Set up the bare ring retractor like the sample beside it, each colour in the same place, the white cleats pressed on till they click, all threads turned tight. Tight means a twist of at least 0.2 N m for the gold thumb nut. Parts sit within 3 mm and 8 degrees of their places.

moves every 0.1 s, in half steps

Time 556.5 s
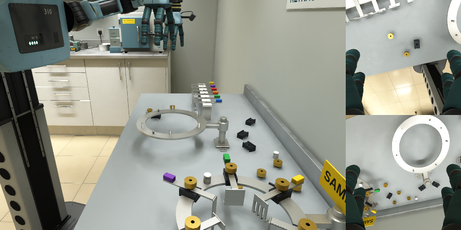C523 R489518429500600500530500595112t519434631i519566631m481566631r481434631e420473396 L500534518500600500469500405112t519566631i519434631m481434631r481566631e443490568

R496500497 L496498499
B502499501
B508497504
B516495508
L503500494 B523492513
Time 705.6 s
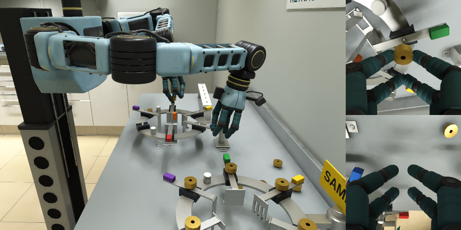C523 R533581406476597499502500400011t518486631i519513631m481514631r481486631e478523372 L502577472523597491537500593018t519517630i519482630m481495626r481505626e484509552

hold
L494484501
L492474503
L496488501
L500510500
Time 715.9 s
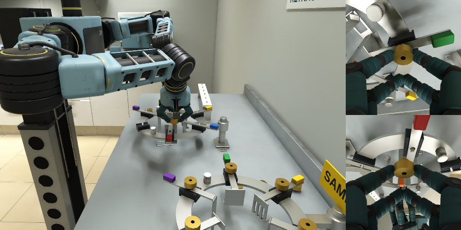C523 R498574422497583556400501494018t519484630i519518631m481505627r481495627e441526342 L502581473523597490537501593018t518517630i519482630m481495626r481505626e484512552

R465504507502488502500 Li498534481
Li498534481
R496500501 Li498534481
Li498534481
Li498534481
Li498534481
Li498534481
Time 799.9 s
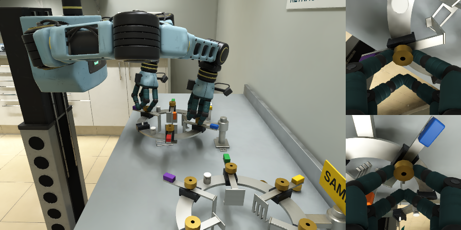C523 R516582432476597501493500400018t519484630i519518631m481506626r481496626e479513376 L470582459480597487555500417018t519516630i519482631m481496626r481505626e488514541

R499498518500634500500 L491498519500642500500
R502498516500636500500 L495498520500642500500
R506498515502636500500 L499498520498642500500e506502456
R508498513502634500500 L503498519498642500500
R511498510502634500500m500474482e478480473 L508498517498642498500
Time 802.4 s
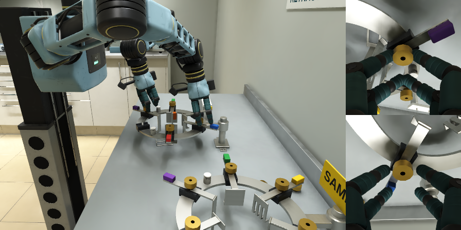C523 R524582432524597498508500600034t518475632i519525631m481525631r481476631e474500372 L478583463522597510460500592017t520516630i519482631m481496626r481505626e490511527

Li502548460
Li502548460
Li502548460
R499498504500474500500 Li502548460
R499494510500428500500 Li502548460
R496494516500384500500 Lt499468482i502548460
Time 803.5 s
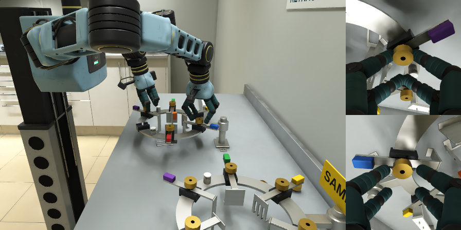C523 R522581436507597522405500531034t518475632i519525631m481525631r481475631e472507366 L478583463522597510460500592018t520516630i519483631m481496626r481505626e490511527

R481498503502352498500 Li502548460
R482498499500352498500 Li502548460
R482498496500354500500 Li502547460
R483500494500354500500 Li502548459
R485500490500354500500e525508538 Li502548459
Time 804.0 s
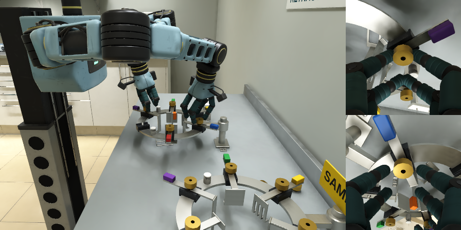C523 R517581435483597516430500429034t518475632i519525631m481525631r481475631e475513370 L478583463522597510460499592018t520516630i519483631m481496626r481505626e490511527

R488500486500352500500 Li502548459
R492498485500352500500 Li502547459
R494498483500354500500 Li502548459
R499498482500354500500 Li502548459
R502500482500354500500e513494526 Li502548459
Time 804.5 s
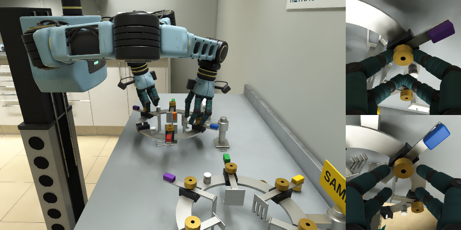C523 R516581431478597492533500406034t518475632i519525631m481525631r481475631e480514377 L478582463522597510460499592018t520516630i519483631m481496626r481505626e490511527

R508500485500354500500 Li502548459
R512498488500354500500 Li503548459
R513500492498354500500t500506499i500490500m500490500r500510500 Lt498468482i503548459
R513502494498354500500 Li503548459
R513504496498380500500t500506499i500496500m500495500r500505500 Li503548459
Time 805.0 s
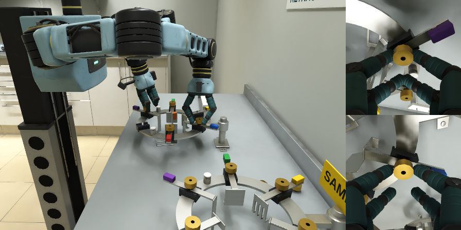C523 R520582428497597476599500487024t518480631i519520631m481518631r481483631e480512379 L478583463522597510460500592018t519516630i519483631m481496626r481505626e490511527

R506502499500428500500t500505500i500502500m500496500r500504500 Li503548459
R502500500500470500500t500499500i500499500m500499500r500501500 Li503548459
Rt500512495i500477491m500479491r500521491 Li503548459
R498500500t500525487i500460476m500463476r500537476 Li503548459
Rt500533479i500452462m500457463r500543463 Li503548459
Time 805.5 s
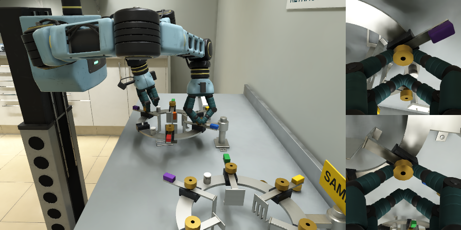C523 R521582428502597476600500508018t518483630i519517630m481505627r481495626e480512378 L478583463522597510460500592018t519516630i519483631m481496626r481505626e490511527

Rt500532480i500454464m500466470r500534470 Li503548459
R494498501500526500500t500532481i500453463m500465470r500534470e503494508 Li503548459
R490498503500572500500 Li503548459
R485498504500614500500i500453462 Li503548459
R483498508500636500500 Li503548458
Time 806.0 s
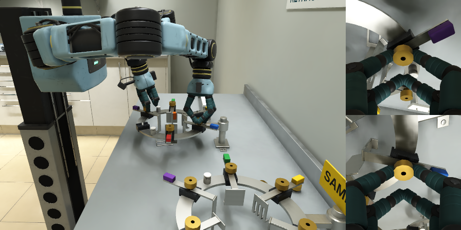C523 R519582428492597477593499464018t518484629i519517630m481505626r481495626e480512379 L478583463522597510460500592018t519516630i519483631m481496626r481505626e490511527

R482498510502642500500 Li503548458
R484498514502644500500 Li503548458
R488498516500644500500e495504489 Li503548458
R492498517500644502500e492498485 Li503548458
R496498518500644500500e487498476 Lt499468482i503547458
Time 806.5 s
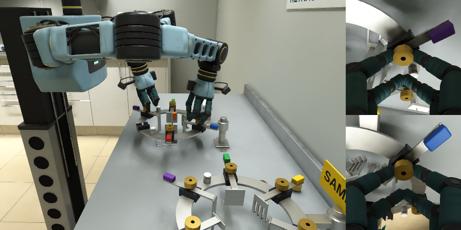C523 R516582431476597497511500401017t518484629i519517630m481505626r481495626e480514377 L478583463522597510460500592018t519517630i519483631m481496626r481505626e490511527

R499498518500644500500 Li503547458
R503498519500644500500 Li503548458
R506498517502644500500 Li503547458
R508498513502644498500 Li503547458
R511498512500644498500e476482468 Li503547458
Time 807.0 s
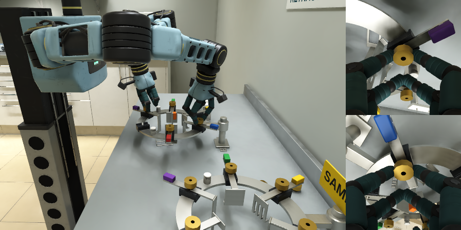C523 R518582435487597520417500444017t518483629i519517630m481505626r481495626e476513370 L478583463522597510460499592018t519517630i519483630m481496626r481505626e490511527

R513498508500646500500 Li503547458
R516498504500646500500 Li503547458
R514498500502646500500 Li503547458
R515498496500644498500 Li503547458
R511498495500618498500 Li503547458
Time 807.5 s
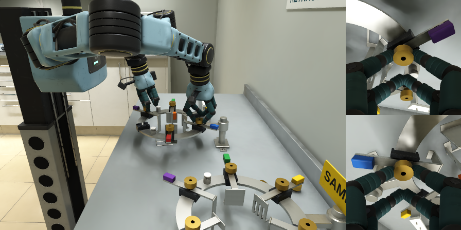C523 R522582435511597521412500547018t517483629i519517630m481505626r481495626e472508365 L478583463522597510460499592018t519517630i519483630m481496626r481505626e490511527

R506498499500572498500 Li503547458
Li503547458
R500498502500510500500 Li503547458
Li503547458
R498498502500500500500 L498500502500500500500i503547458
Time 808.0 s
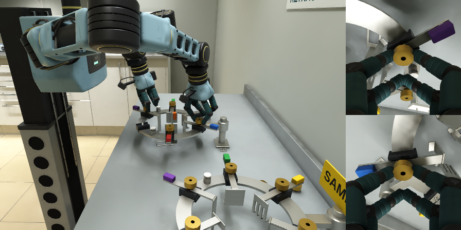C523 R523582435515597519423500564018t517483629i519517630m481505626r481495626e471507366 L478583463522597510460499592018t519517630i519483630m481496626r481505626e490511527

Li504547458
Li504547458
Li504547458
Li504547458
Rt501525487i499461474m500472479r500528479 Lt499475488i503540471m500526481r500474481
Rt501509497i500485494m500489494r500510494 Lt500491497i502516494m500510495r500490495
Rt500499500i500501500m500501500r500499500 Lt500501500i500499500m500499500r500501500
Rt500497500i500503500m500503500r500497500 Lt500503500i500497500m500497500r500503500
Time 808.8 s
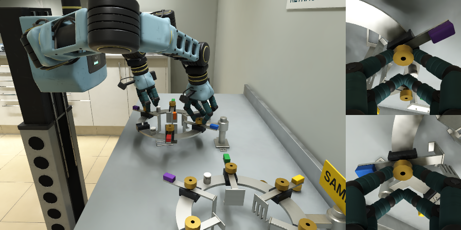C523 R523582435515597519423500563020t517481630i519518630m481506627r481494627e471507366 L478583463522597510459499591020t520518630i519482631m481495626r481506626e490511527

Rt500496500i500505500m500505500r500496500 Lt500505500i500495500m500496500r500504500
Rt501493500i500507500m500513502r500487502 Lt499508500i500493500m500487503r500512503
Rt501493501i500507500m500515503r500485503 L498498502m500485504r500514504
Rt501497501i500504500m500513503r500487503 Lt499503500i500497500m500486503r500513503
Rt501500501m500509503r500491503 Lm500491502r500509502
